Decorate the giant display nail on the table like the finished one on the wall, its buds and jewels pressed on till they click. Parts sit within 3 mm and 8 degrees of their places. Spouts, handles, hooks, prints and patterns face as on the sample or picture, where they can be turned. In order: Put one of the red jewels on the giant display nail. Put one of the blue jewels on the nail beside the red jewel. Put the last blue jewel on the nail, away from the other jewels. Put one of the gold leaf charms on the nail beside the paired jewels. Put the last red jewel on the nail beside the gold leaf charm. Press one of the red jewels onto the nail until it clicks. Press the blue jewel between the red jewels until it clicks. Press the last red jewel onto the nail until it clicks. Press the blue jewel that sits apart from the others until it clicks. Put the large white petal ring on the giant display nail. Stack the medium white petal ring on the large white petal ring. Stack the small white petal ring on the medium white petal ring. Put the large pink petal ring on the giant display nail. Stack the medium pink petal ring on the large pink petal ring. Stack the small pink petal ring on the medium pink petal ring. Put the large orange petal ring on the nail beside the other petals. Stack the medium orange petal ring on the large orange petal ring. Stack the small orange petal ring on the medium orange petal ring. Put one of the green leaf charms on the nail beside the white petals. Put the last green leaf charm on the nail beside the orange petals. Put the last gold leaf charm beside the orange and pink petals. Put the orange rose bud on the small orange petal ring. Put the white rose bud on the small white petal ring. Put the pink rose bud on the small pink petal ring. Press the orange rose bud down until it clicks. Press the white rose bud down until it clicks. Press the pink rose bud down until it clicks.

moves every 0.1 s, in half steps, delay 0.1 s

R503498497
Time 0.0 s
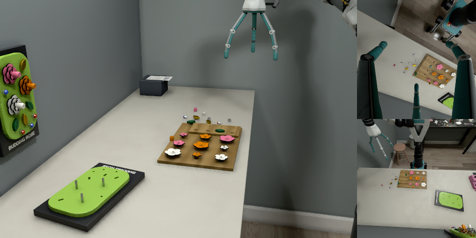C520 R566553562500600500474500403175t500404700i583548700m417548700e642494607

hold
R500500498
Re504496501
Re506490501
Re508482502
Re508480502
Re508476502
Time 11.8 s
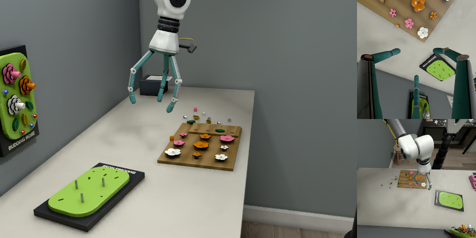C520 R484575492480598493479489403101t500444700i550529700m450529700e575474529

R573538618506490491500t500512500i490494500m510494500
R573538618506492491500t500512500i490494500m510494500e569522521
R572536620506492491500t500512500i490494500m510494500e568520519
R571536619506492491500t500512500i489494500m511494500e557518512
R571538619506492491500t500513500i489494500m511494500e555520512
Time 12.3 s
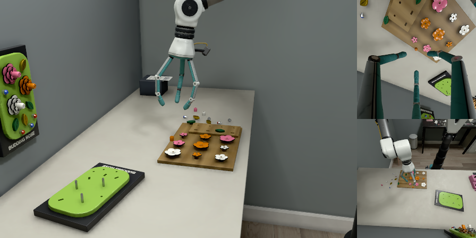C520 R499583517486599495485493401064t500463700i534520700m466519700e590479534

R573538618504492491500t500513500i489494500m511494500e549520509
R571536617504492491500t500512500i489494500m511494500e546524506
R571536617504492491500t500506500i495497500m505497500e540528504
R571538617506492491500t500503500i495497500m505497500
R571540617506490491500t500504499i495497499m505497499
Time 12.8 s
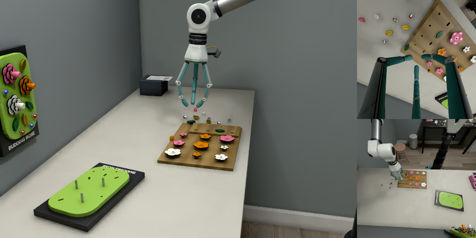C520 R514591541493600497490496401030t500480700i520511700m481511700e601483536

R571542616506490491500t500510497i488493496m512493496
R563544606504492493500t500502499i497498499m503498499
R554546589504494493500t500496501i502501501m497501501
R540542564
R527536538m497502501
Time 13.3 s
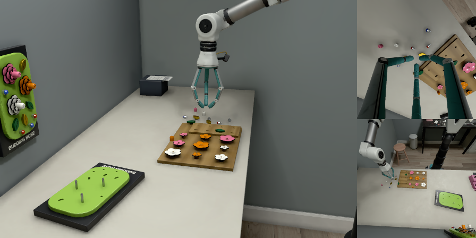C520 R528601564499600499496499400021t500483699i514508699m485508699e605488536

R515522517502498498500
hold
R502500498
hold
hold
hold
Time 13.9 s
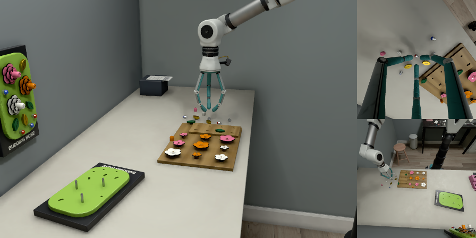C520 R530605568500600500497500400024t500481700i516509699m484509699e603490536

hold
hold
R501494494
hold
hold
R501496496
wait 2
R502510502500504500500
R504526509500508500500
R504538511500510500500
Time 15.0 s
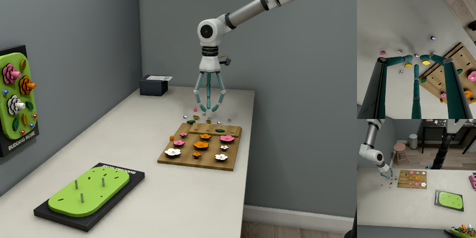C520 R530605567500600500497500400024t500481700i516509699m484509699e603490536

R504542509
R503538505502506502500
R504532501
R502520498
R503508497500500500500
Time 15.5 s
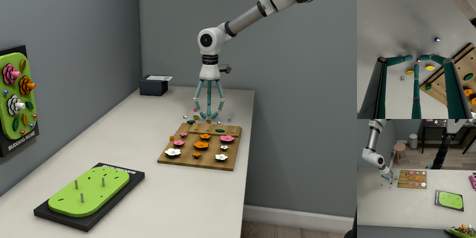C520 R530613570500600500492500400024t500481700i516509699m484509699e600493535

R501500496
Rt500503500i498499500m502499500
Rt500505500i496498500m504498500
Rt500505500
Rt500505500i496498500m504498500
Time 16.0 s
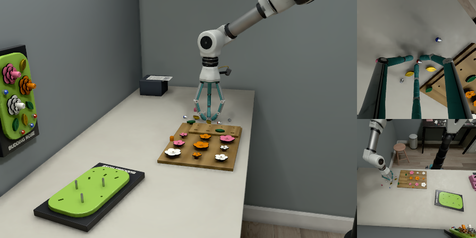C520 R530615570500600500491500400018t500485699i513508699m487508699e599494535

Rt500502500i498499500m502499500
Rt500505498i493496498m507496498
Rt500505498i492495497m508495497
Rt500506498i491495497m509495497
hold
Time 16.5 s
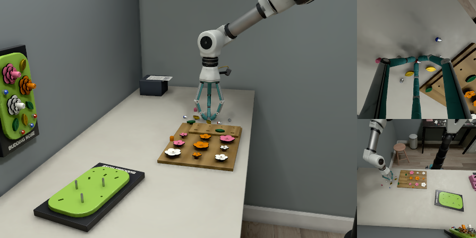C520 R530615569500600500492500400009t500491698i511505699m489505699e599494535

hold
hold
hold
R499480494500498500500
R495462487500494502500
R480448467496482507500
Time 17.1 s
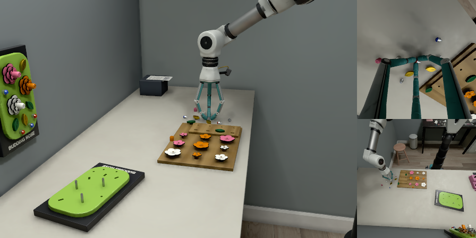C520 R530614569500600500492500400007t500492698i511504699m489504699e600493535

R468446448492470510500
R455458431489460514500
R448468426488456516500e498494500
R447478421490454518500i491498497
R447482421491454521500m509498497
